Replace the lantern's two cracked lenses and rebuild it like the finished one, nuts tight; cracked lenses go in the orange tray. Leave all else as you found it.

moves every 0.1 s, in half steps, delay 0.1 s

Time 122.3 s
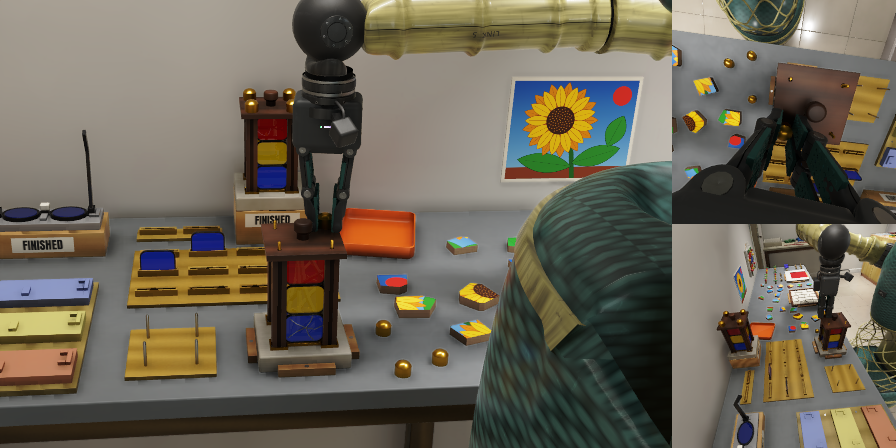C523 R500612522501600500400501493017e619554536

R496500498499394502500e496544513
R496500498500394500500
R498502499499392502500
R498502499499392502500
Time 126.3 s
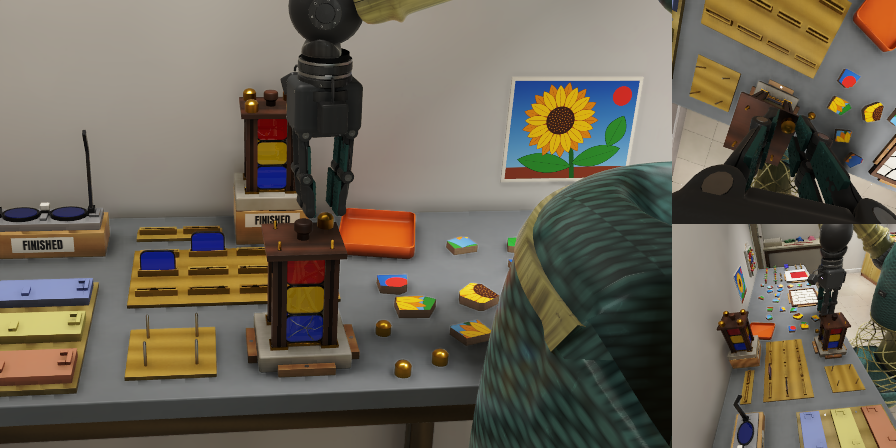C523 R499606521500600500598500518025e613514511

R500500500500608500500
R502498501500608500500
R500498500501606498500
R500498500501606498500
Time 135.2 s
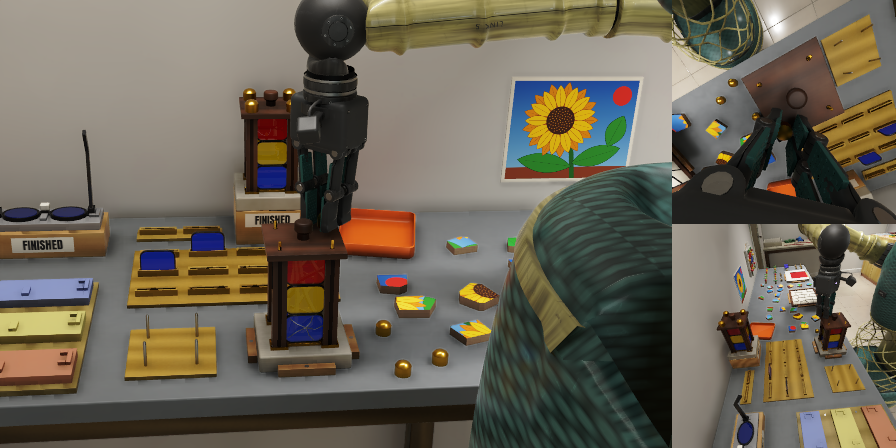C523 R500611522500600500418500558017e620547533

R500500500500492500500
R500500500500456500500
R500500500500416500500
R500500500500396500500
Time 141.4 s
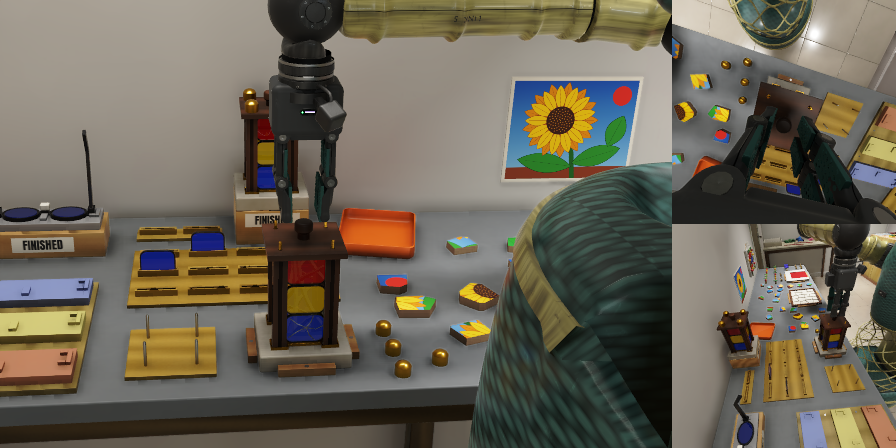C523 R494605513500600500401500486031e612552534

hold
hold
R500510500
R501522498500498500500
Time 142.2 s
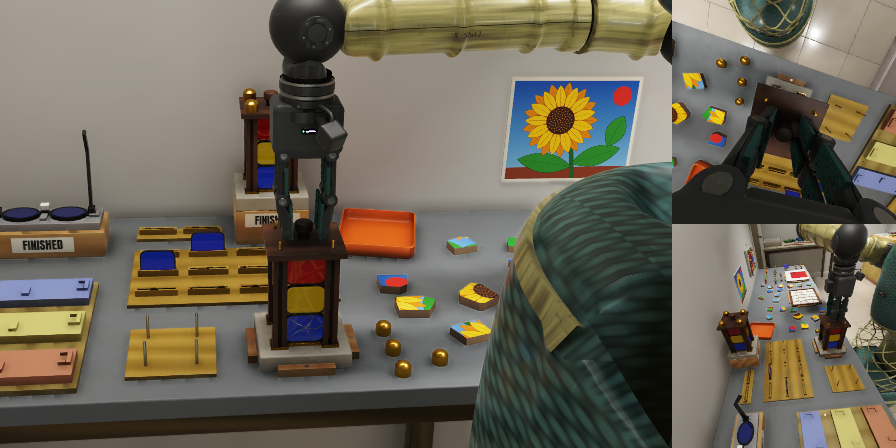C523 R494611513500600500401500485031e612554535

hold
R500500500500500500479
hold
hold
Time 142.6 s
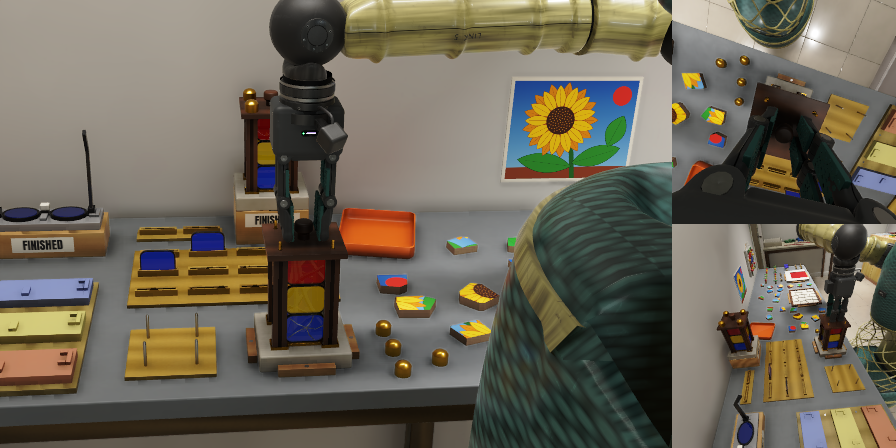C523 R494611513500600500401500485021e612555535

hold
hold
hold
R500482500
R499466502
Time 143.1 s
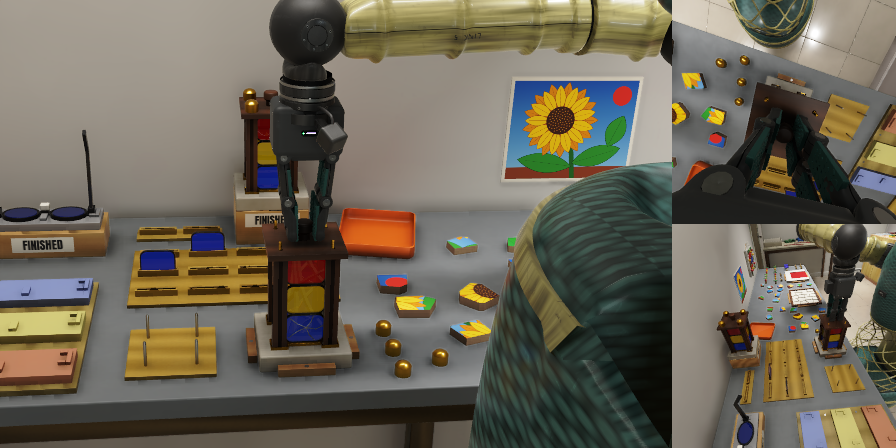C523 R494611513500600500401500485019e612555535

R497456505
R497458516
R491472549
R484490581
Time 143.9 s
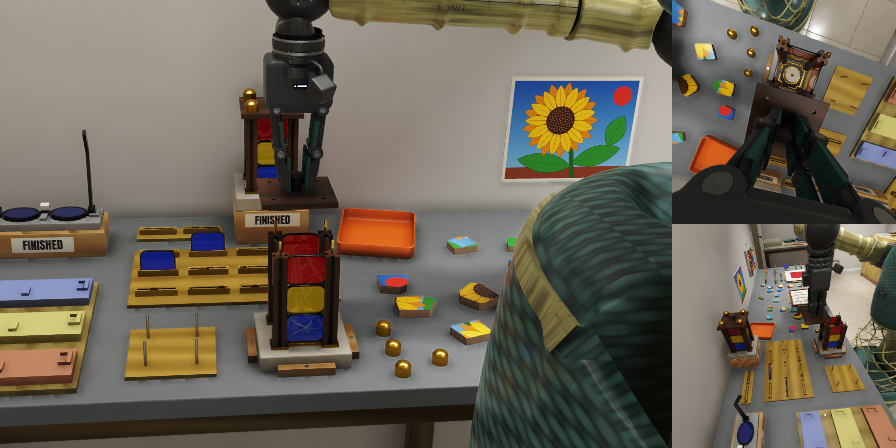C523 R490603534500600499401500485019e610554535

R482540596502502501500
R482546591
R483558583
R483570574
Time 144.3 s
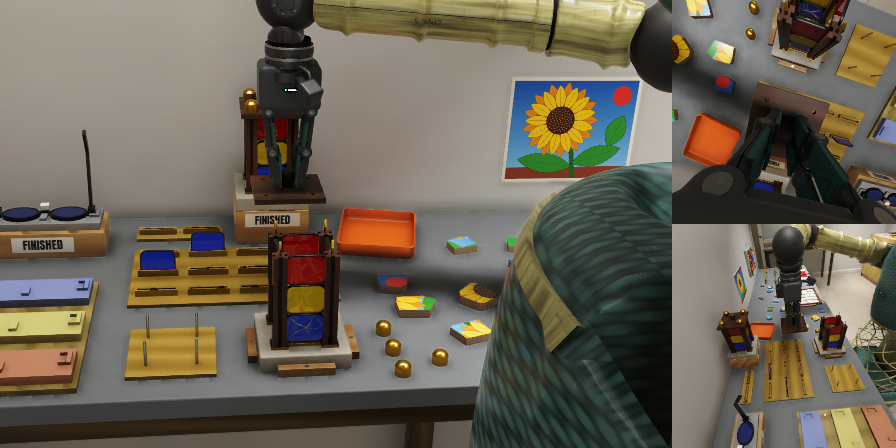C523 R487611555500600499401500486019e605561536

R488582561
R491590545
R493590528
R497582514
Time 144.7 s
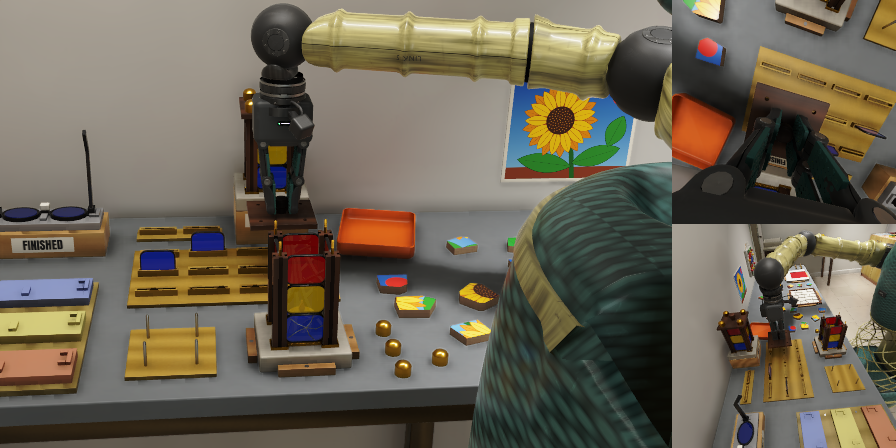C523 R484628568500600499401500486019e600571538

R498560504
R500538500
R501518498
hold
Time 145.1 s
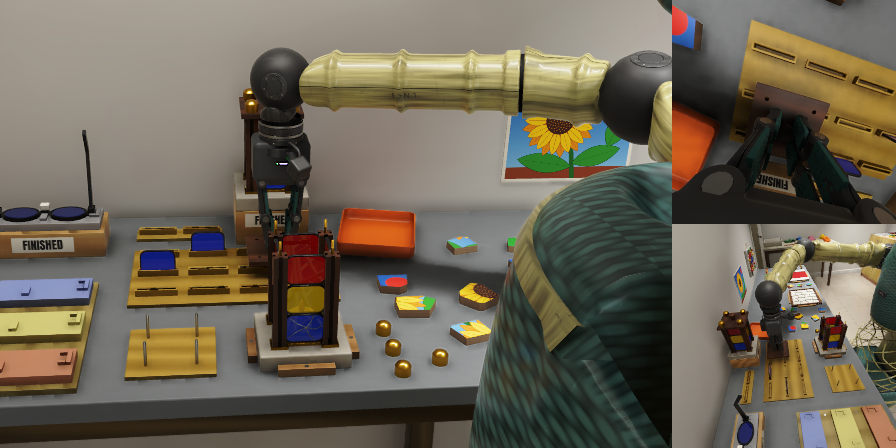C523 R484642570500600499401500486019e599578539

hold
hold
R500500500
R500504500
R500508500
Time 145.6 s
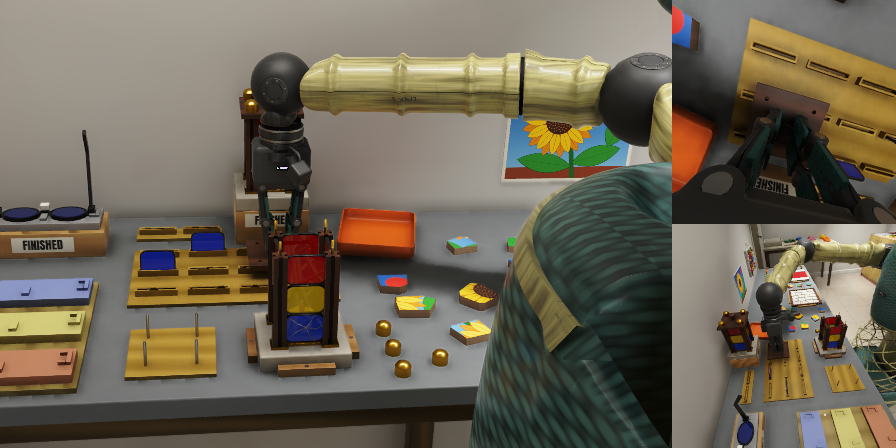C523 R484643570500600500401500486019e600579539

R500508500
R498506499
R500500500
hold
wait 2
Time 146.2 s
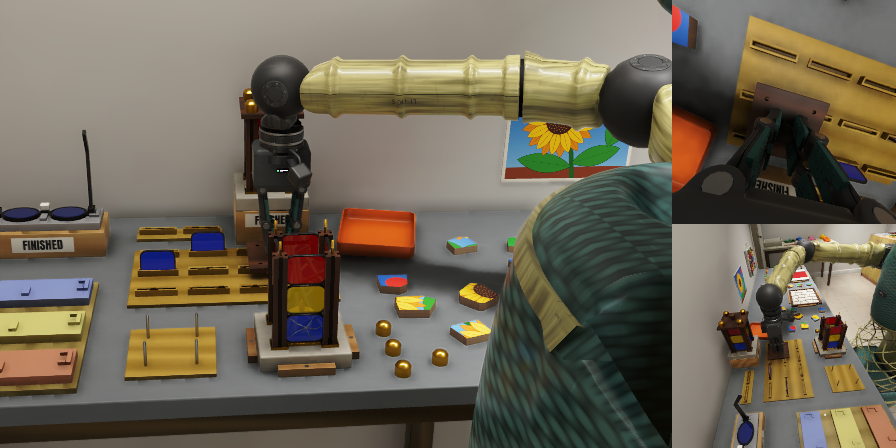C523 R484644570500600500401500486019e600579540

hold
hold
R498500499500500500510
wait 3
R501488498
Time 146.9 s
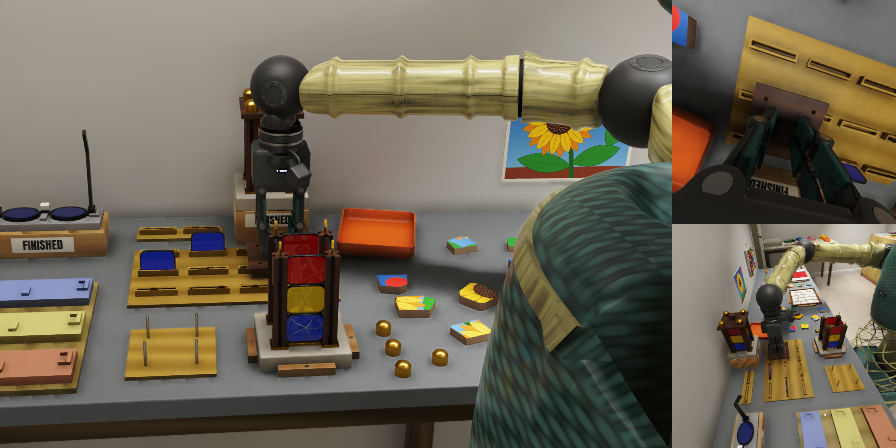C523 R484644570500600500401500486029e599579539

R501464498500502500500
R502436492500510500500
R506416478500524500500
R513412460500538500500
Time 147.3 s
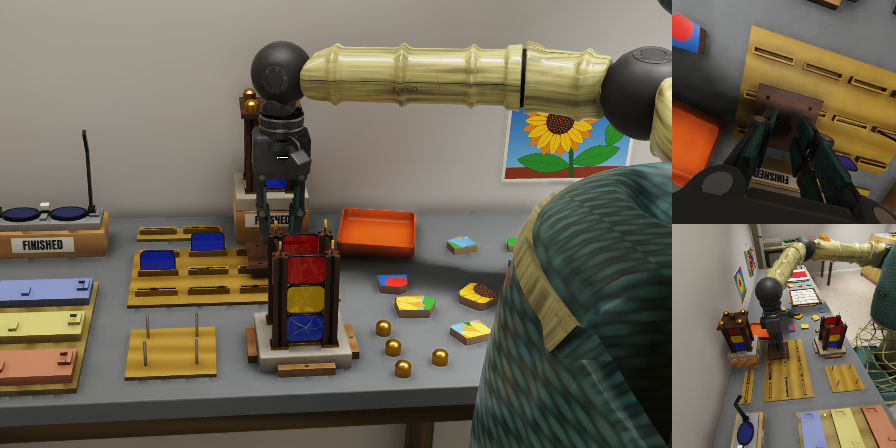C523 R484636570500600500401500489029e600575539

R519418443501552498500
R522430428500562500500
R524440420498566499500
R527448413498566499500
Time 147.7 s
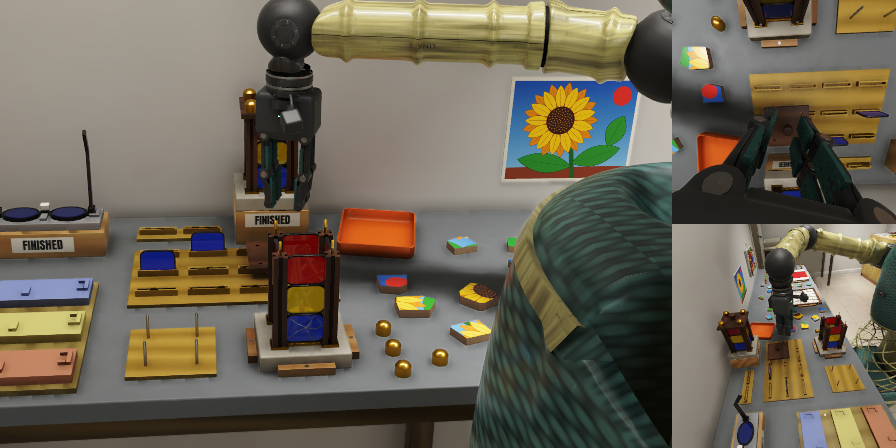C523 R487619558500600501403499525029e606562537

R527456409498566499500
R528460407498566499500
R530464408498564499500
R532468404498566499500
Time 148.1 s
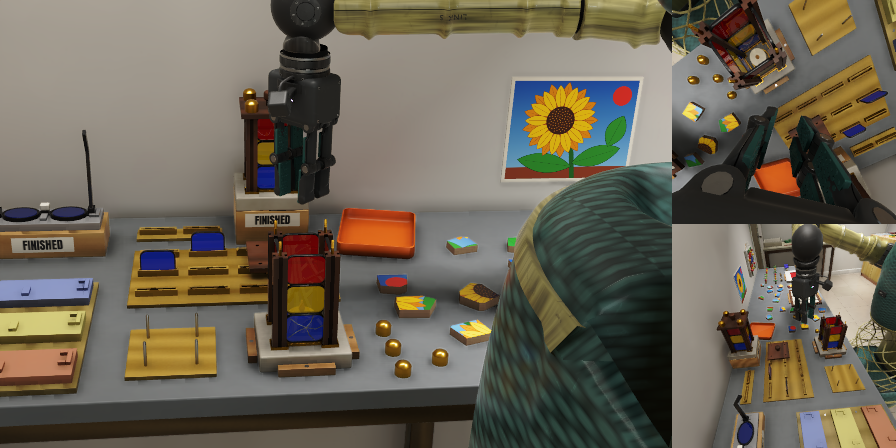C523 R493609539500600501427499568029e613550533

R530474403498566499500
R528482402498560499500
R528494407498552499500
R525512423497540501500
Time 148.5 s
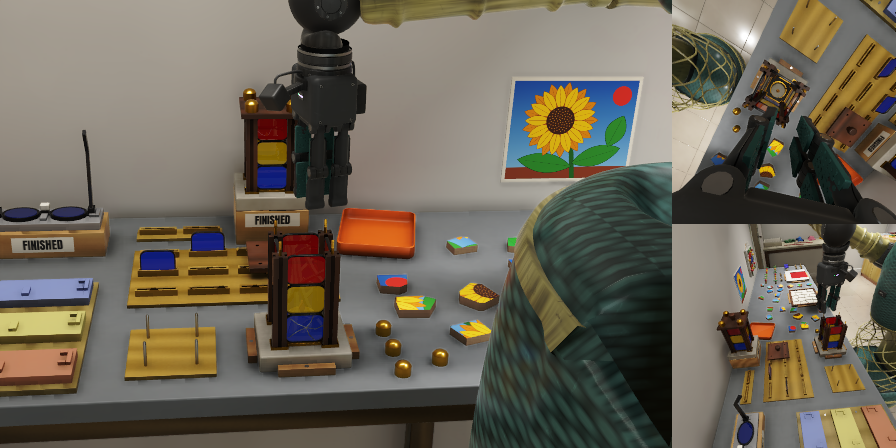C523 R499603518500600501466499594029e619536527

R515536452496522500500
R507552477496508498500
R502550492498502499500e494524513
R500532496
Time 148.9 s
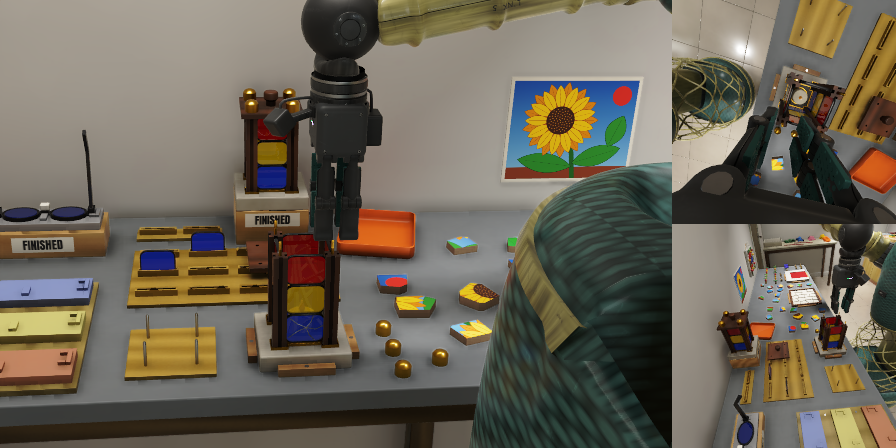C523 R503609507500600500485500599029e620534526

R500514500
hold
R500500500
hold
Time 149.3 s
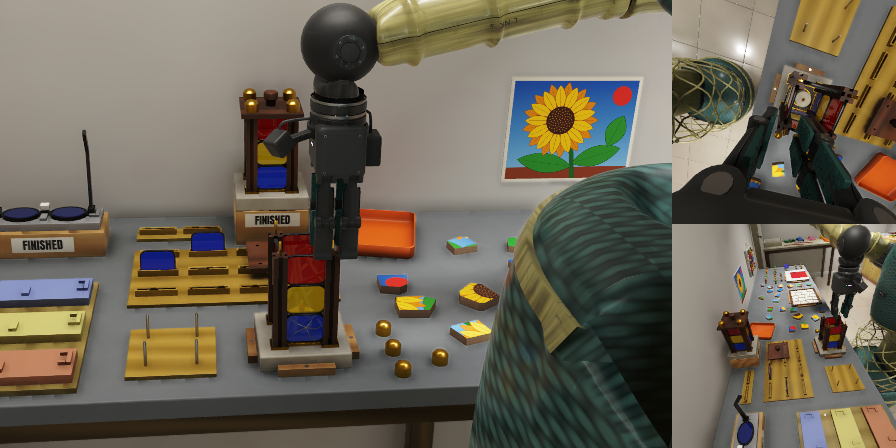C523 R503614506500600500485500599029e619536527

R500506500
R498520499
R499530497
R501530498
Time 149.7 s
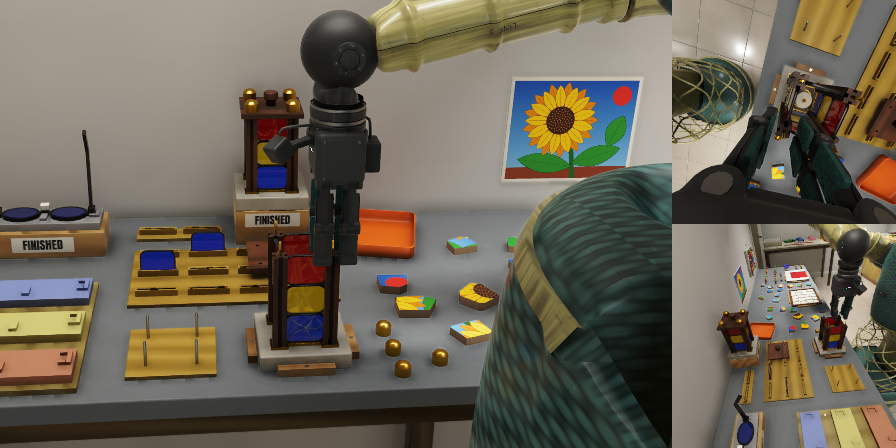C523 R503616506500600500485500599029e619537527

R500522500
R500510500
hold
R501500498500500500480
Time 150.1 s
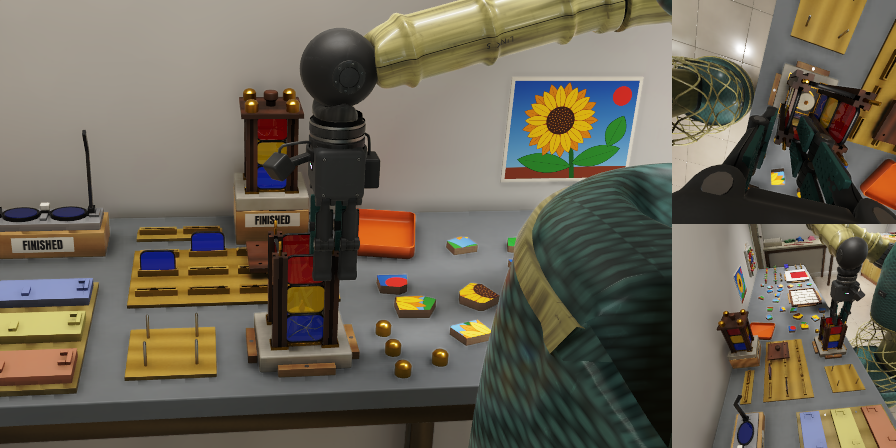C523 R503620506500600500485500599029e618539528

hold
hold
hold
hold
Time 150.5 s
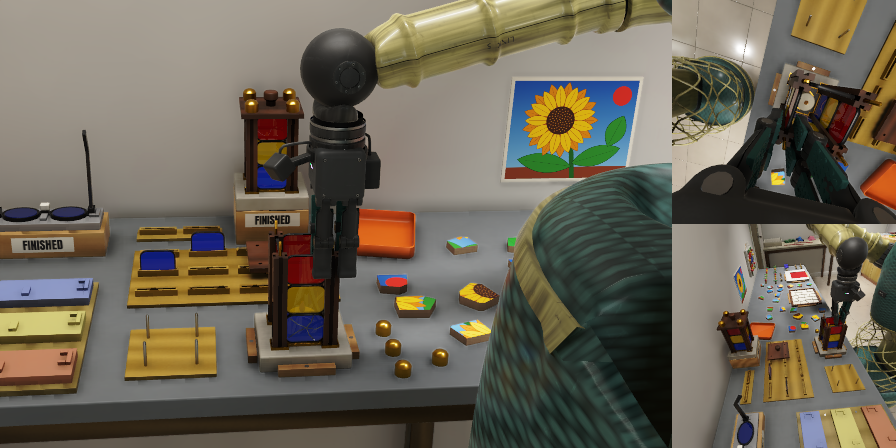C523 R503620506500600500485500599016e618539528

hold
R499476502
R499452502
R498436499
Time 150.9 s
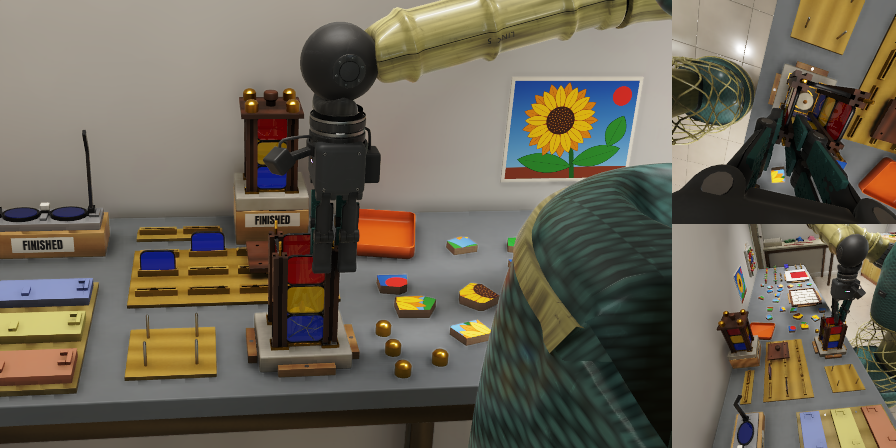C523 R503617506500600500485500599016e619538528

R498430499
R497426501
R498426499
R500428500
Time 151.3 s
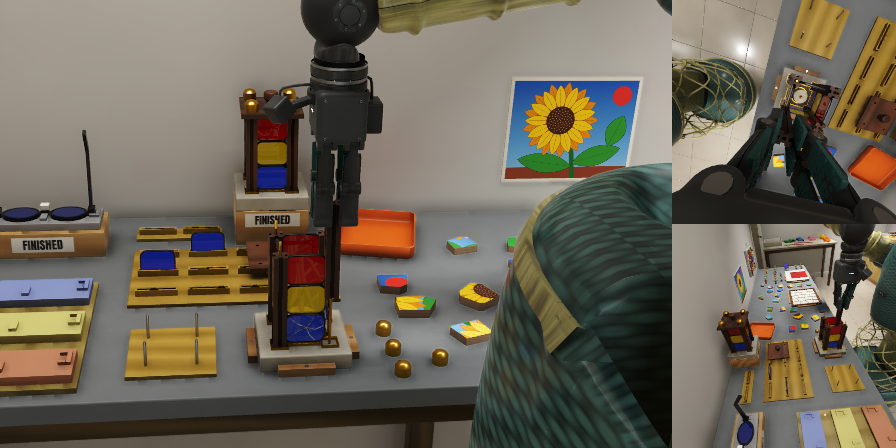C523 R503602506500600500485500599016e621532525

R500428500
R500430500
R496430500
R482440496
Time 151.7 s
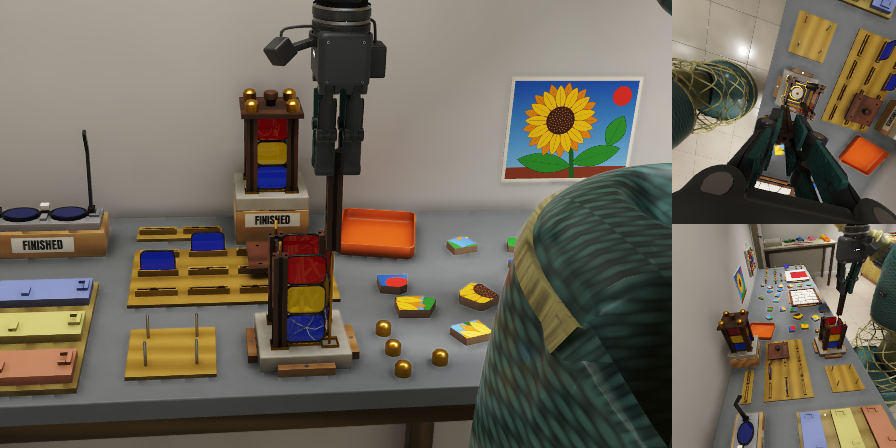C523 R503586506500600500485500599016e622526521

R461454492
R432482484
R409506482
R401524480
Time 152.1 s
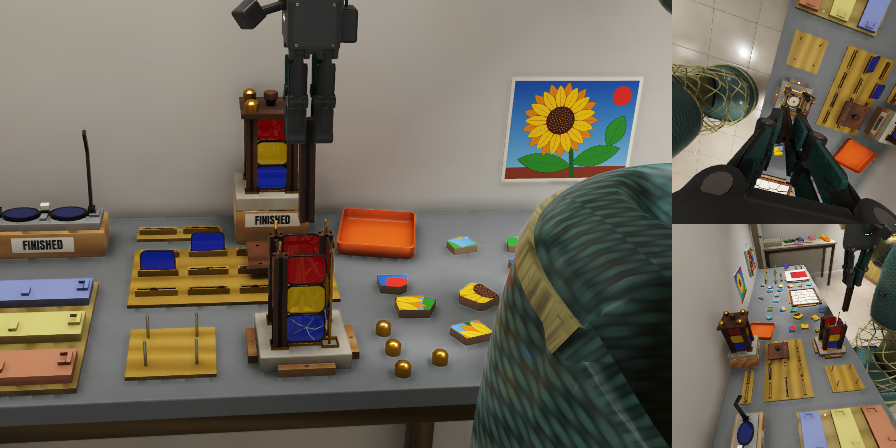C523 R492579504500600499485501599016e614522518

R405536480
R413550482
R421564483
R437578487
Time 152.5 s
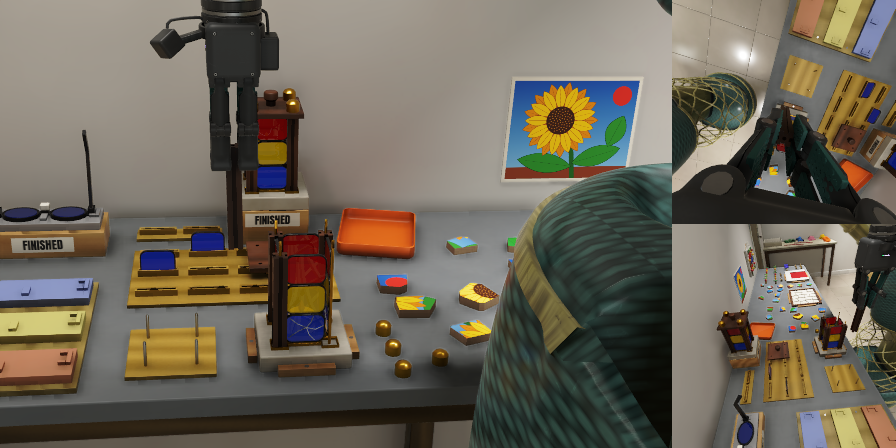C523 R472587500501600499485501599016e593525515

R453590490
R472592493
R484590497
R492570498
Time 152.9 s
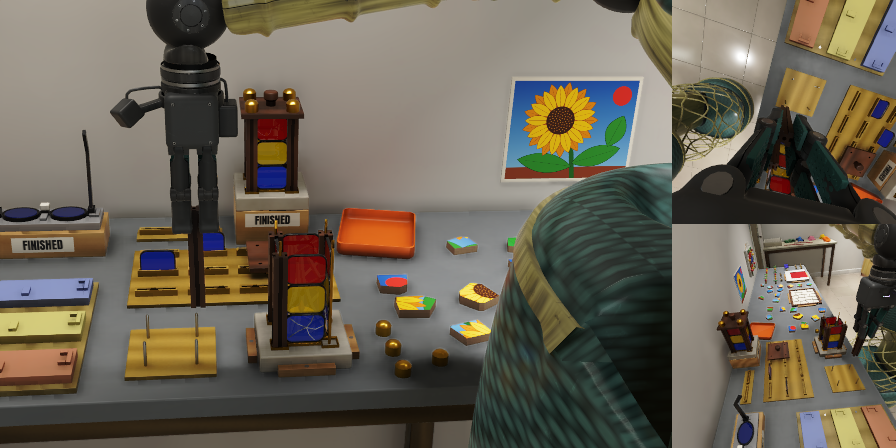C523 R463606498501600500485501599016e581533516

R498546499
R503520499
R503504499
hold
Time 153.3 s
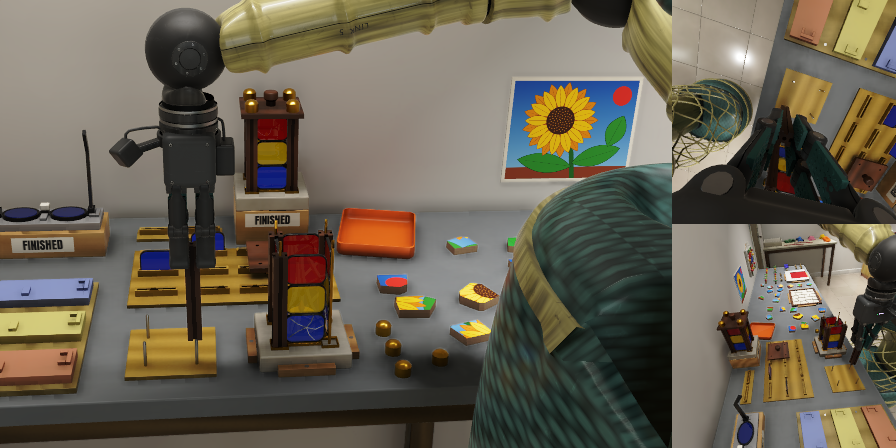C523 R462615498500600500485500599016e579538518

hold
R500500500
R500500500502500501500
R499502502504500500500
R499506502
R500510500
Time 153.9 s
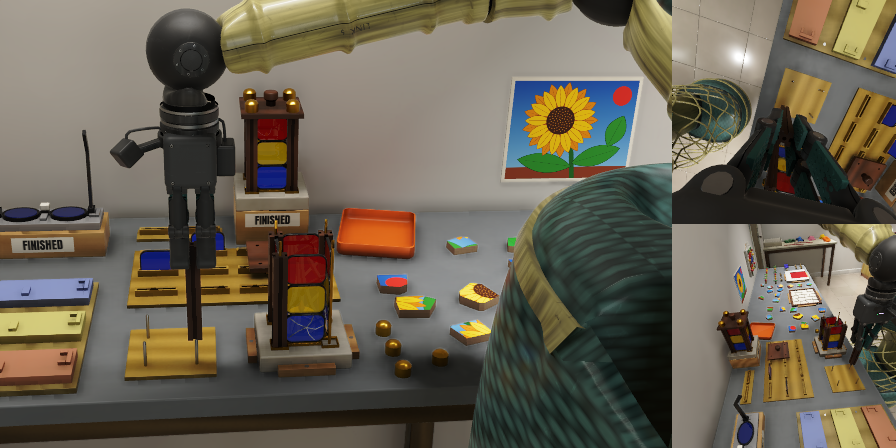C523 R462615498500600501485499599016e579537518

R502512501
R502510501
R500510500
R500510500
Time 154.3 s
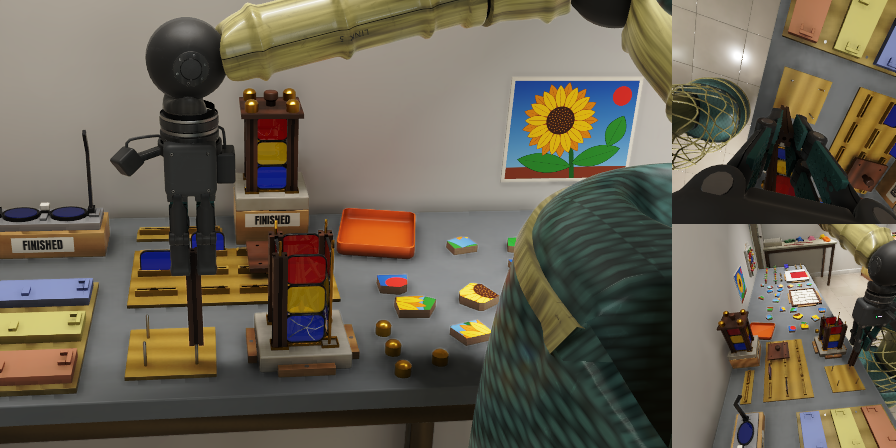C523 R463617498500600502485499599016e579538518

R500512500
R501510498
R501510498
R498510499
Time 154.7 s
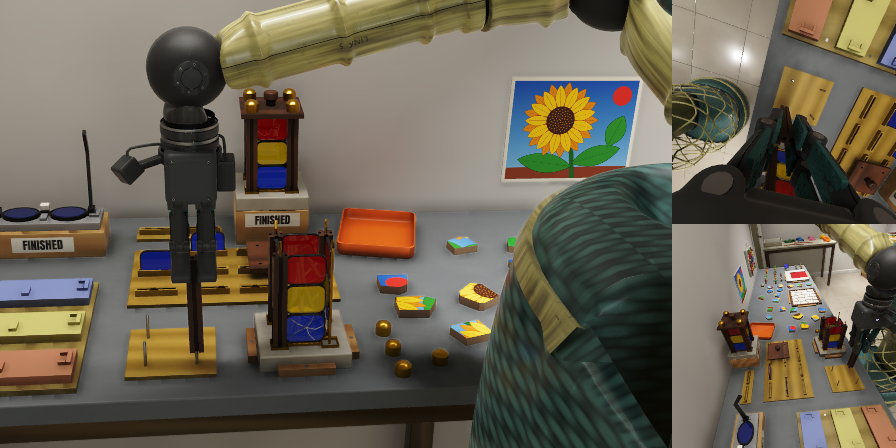C523 R463620498500600502485498599016e578539518

R500512500
R500512500
R501510498
R501510498
